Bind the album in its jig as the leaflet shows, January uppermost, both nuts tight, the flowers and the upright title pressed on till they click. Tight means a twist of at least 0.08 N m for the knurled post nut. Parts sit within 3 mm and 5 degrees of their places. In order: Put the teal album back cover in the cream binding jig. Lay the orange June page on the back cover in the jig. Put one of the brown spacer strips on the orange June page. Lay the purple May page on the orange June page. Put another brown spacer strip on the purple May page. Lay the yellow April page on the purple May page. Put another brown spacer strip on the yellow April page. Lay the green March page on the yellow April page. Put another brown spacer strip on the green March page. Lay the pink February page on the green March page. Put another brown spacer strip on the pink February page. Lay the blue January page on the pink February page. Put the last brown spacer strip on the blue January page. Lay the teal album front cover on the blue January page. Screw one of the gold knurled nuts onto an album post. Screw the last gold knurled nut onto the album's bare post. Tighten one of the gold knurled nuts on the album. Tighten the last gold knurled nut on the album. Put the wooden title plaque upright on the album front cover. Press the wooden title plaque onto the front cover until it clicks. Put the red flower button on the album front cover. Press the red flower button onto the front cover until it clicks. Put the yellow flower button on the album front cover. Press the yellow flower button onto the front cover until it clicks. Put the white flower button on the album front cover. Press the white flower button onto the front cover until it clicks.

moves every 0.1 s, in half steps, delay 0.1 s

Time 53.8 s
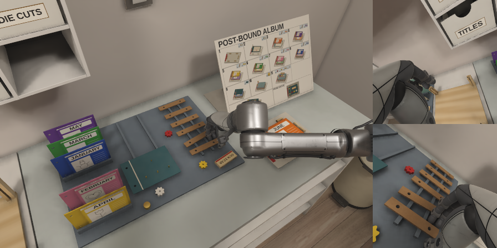C548 R527669385500600501449500586025t515530635i525570636m506571635r488571632e628624347 L404578282500600500581500441103t509510633i525388635m507387635r489387631e430553181

Rt501505500i500494500m500495500r500494500
Rt500501500i500499500m500495500r500494500
Rt500503499i499497499m500499499r500494500
Rt501507498i499495498m500499499
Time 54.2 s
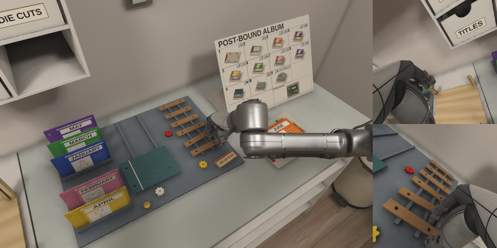C548 R527669385500600501449500586017t515532635i525566636m506566636r488563632e628624347 L404578282500600500581500441103t509510633i525388635m507387635r489387631e430553181

Rt501510497i499493498
R502498500t501510497i499494498m500498499
R502494500t501509498e498496508
R500488498t501508498m500497499e499494510
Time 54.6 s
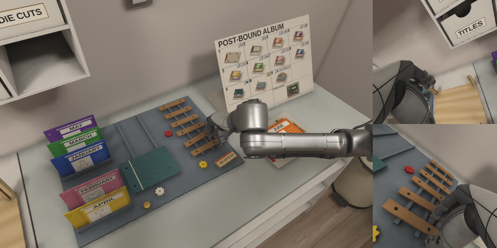C548 R527669385500600501449500586016t516534634i525565636m506567636r488559632e628624347 L404578282500600500581500441103t509510633i525388635m507387635r489387631e430553181

R500480498t501508498
R502470498
R502466498
R502470500
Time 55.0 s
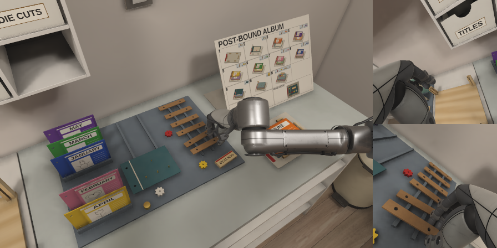C548 R527665385500600501449499586016t516533634i525565636m506566635r488559632e628622349 L404578282500600500581500441103t509510633i525388635m507387635r489387631e430553181

R500478500
R500488498
hold
R502498498
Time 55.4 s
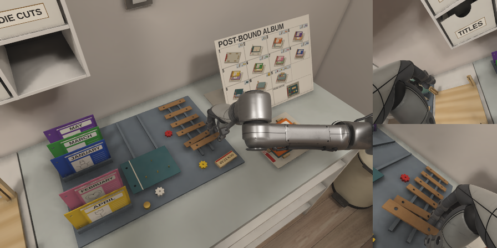C548 R527660385500600501449499586016t516533634i525565636m506566635r488559632e628621350 L404578282500600500581500441103t509510633i525388635m507387635r489387631e430553181

hold
R504496500498500500500t500509498
R508486502494496500500t500509498
R516474505490492499500t500509498
R531456510482486495500t500509498i500495499
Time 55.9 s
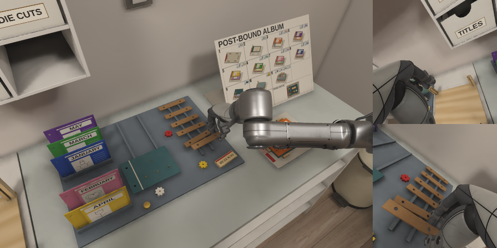C548 R528659385500600499448501585016t516533634i525565636m506566635r488559632e629620351 L404578282500600500581500441103t509510633i525388635m507387635r489387631e430553181

R541438514471480492500t500509498
R551422517463474490500t500508498
R557412519461470490500t500508498i499494498
R555420517466466492500t500508498
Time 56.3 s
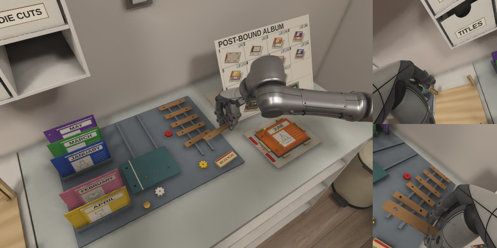C548 R536647387507598480437520575016t516534635i526565636m506566635r488559632e636606361 L404578282500600500581500441103t509510633i525388635m507387635r489387631e430553181

R549438513474462495500t500508498
R543464510484458503500t500508498
R538486506494456508500t500508498
R536506502503454514500t500508498
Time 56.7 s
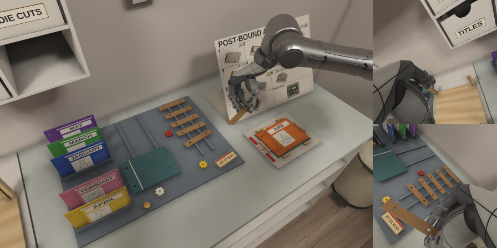C548 R547634389518592466420534549016t516533635i525565636m506566635r488559632e643589368 L404578282500600500581500441103t509510633i525388635m507387635r489387631e430553181

R532520500507452518500t500508498
R530526500509452518500t500508498
R532526500511452517500t500508498
R532526500511452519500t500508498
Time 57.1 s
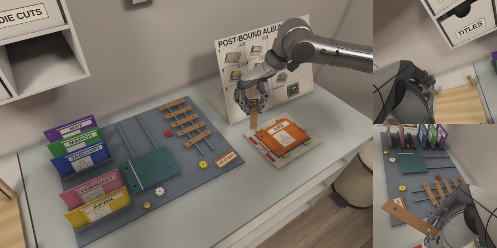C548 R554638390518596476404522518016t516533635i525565636m506566635r488559632e650587364 L404578282500600500581500441103t509510633i525388635m507387635r489387631e430553180

R532526500511450519500t500508498
R532526500511450519500t500508498
R532524500511452517500t500508498
R528522498509456516500t500508498
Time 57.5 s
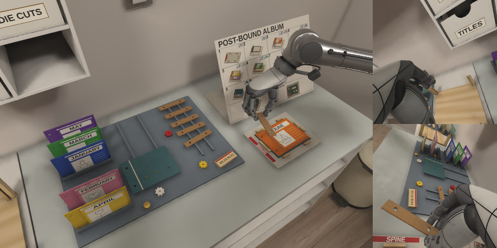C548 R561644392509599490402507482016t516533635i525565636m506566635r488559632e656588359 L404578282500600500581500441103t509510633i525388635m507387635r489387631e430553181

R524520501509462514500t500508498
R520516499507470510500t500508498
R516510499504480508500t500508498
R508504500502488504500t500508498
